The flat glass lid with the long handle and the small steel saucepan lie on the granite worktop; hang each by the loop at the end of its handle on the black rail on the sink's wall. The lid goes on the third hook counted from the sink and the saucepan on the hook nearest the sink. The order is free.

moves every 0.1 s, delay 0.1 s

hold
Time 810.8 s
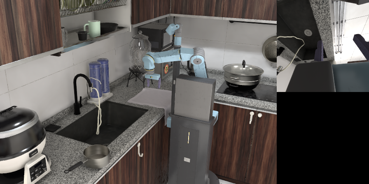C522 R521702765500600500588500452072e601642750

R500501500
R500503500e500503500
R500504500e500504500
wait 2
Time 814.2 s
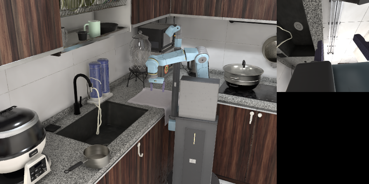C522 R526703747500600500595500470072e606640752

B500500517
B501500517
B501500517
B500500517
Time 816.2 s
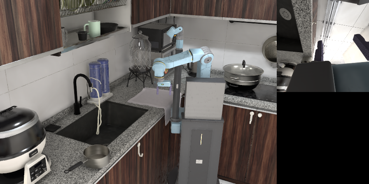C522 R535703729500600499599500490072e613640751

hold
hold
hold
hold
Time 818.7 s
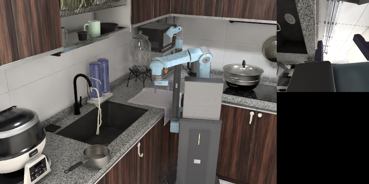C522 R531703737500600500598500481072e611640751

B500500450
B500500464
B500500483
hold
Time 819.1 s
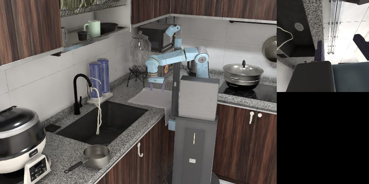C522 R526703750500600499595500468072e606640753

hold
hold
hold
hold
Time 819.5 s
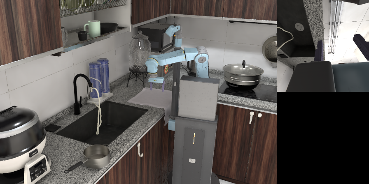C522 R526703750500600499595500468072e606640753

hold
hold
hold
hold
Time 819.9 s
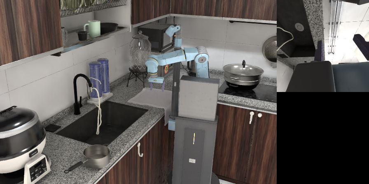C522 R526703750500600499595500468072e606640753

hold
hold
R501499500
R504494503503498501500
R509487507506496502500
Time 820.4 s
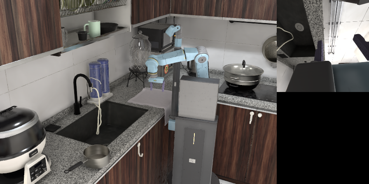C522 R526703750500600499595500468072e606640753

R515478510510494502500
R519471513513492503500
R523466514515491503500
R526465514515490502500e526489524
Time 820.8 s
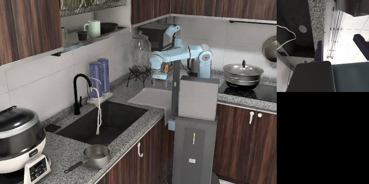C522 R532694754496599513597507477072e615637757

R526466512514491501500e522488530
R526467511514492500500
R528467509513492499500e526499503
R533467507513492498500e533505488
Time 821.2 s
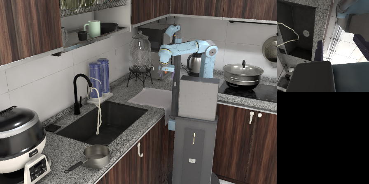C522 R543679759491594533599512493072e625632768

R540465506513492497500e536507489
R543465506513492497500e537507493
R543468506511492496500e536508495
R546470506510493496500e537509495
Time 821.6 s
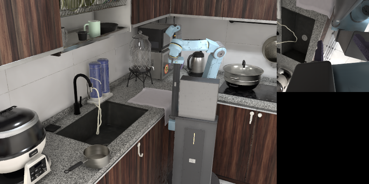C522 R559664762488587548599509508072e640635765

R546472508509494496500e537511496
R546473512508494496500e536512498
R545474518506495495500e533512500
R543475525504495494500e530511502
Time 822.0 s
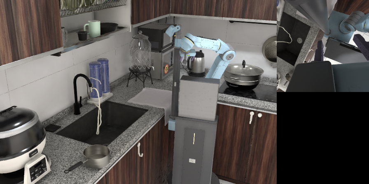C522 R578652766488581558598501519072e656639764

R537477531503496493500e525509503
R531478537502497493500e518507503
R526480541500497492500e512504503
R522481545498497491500e505502503
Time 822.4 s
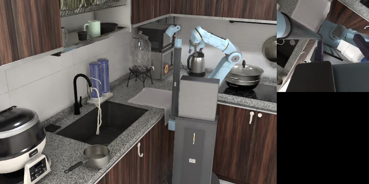C522 R595641779491579560596491526072e667643765

R518483547496497490500e499498503
R514485549495497490500e493495504
R511487550495497490500e487492506
R508490551494497489500e481490509
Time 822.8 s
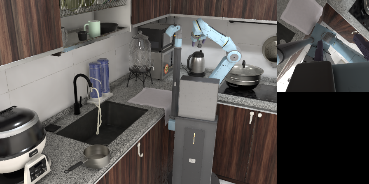C522 R603634799499583555593480532072e667642767

R505492552492497488500e477487512
R503494552491496488500e473485514
R501497551491495488500e471485517
R500499552490495489500e469486521
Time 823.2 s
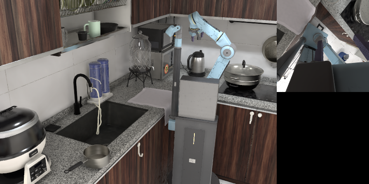C522 R605630822511588545586469540072e658637773

R500502553489494490500e468487524
R501504552489493491500e468489526
R503506551488492492500e469491528
R503508551488491494500
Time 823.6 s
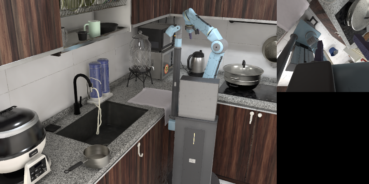C522 R606631845521592532576464554072e644631783

R505511551488490496500
R508513548489490497500
R510515547490489498500
R512518547490487500500
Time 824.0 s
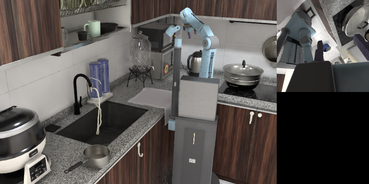C522 R608635867524595517565471570072e630628797

R514520546491486502500
R517521545492486503500
R519523543493485504500
R520525541493484505500
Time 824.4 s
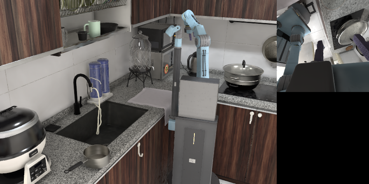C522 R615644887520598508549483586072e620629811

R522526539495484506500
R523528537496484507500
R524529534497484508500
R523529533498484509500
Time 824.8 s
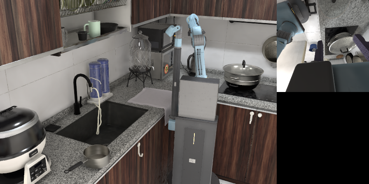C522 R624656904511599502527495596072e616633826

R523528530498484509500
R523528528499484509500
R519524524500487508500e508512526
R514517516500491506500
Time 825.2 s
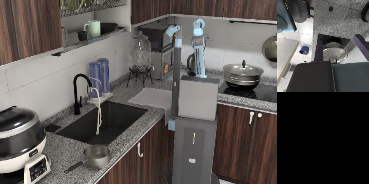C522 R635668917497600500503500600072e620638840

R507510509500494503500
R504504504
hold
hold
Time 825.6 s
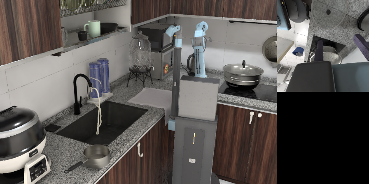C522 R639673922492600499493500600072e622641846

hold
R500504500e500503499
R500511500e500510499
R500518500e499517499
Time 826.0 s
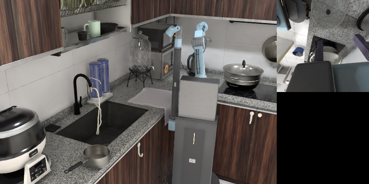C522 R639675922492600499494500600072e622641846

R499524500e499520499
R499525500e499520499
R500521500e500519499
R500518500e500519500
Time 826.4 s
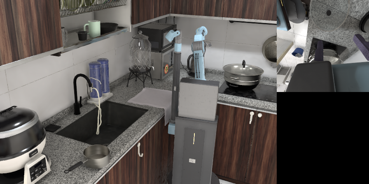C522 R639685922492600499494500600072e622649846

R500519500e500519500
R500520500e500520500
R500519500e500520500
R500518500e500520500
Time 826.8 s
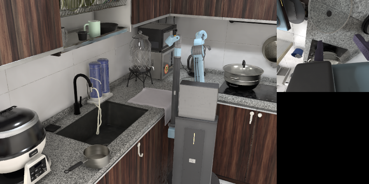C522 R639694922492600499494500600072e622658846

R500513500e501520501
Re501512501
hold
hold
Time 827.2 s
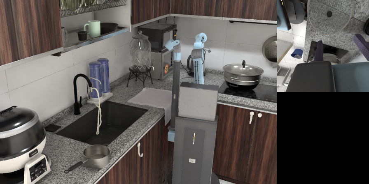C522 R639698922492600499494500600072e622665846

hold
R500501500
R499502500
R494507501500501501500
R488513502500503502500
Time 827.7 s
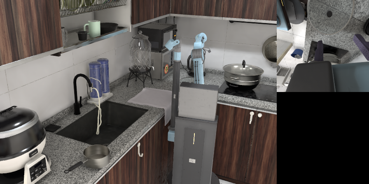C522 R639698922492600499494500600072e622665846

R480522504500505502500
R474529506501506502500
R470533507501506502500
R469534506500506502500
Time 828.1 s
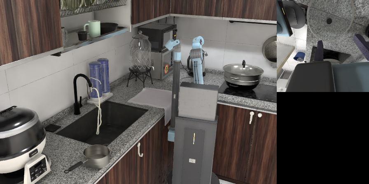C522 R630707924489599500500500600072e619665845

R468535506500507503500
R468535507501507503500e483505503
R469535507501507502500
R468535507500507502500
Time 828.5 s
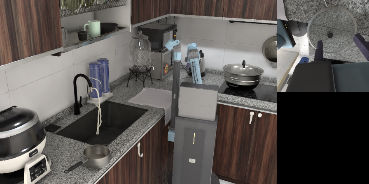C522 R617723927485599502511500599072e612666846

R471532506500507503500
R474529505501506502500
R479523504501504502500
R487515503500503501500
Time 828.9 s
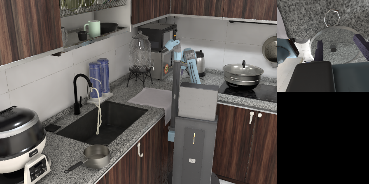C522 R603737930482598504521500598072e606669849

R494507502
hold
hold
hold
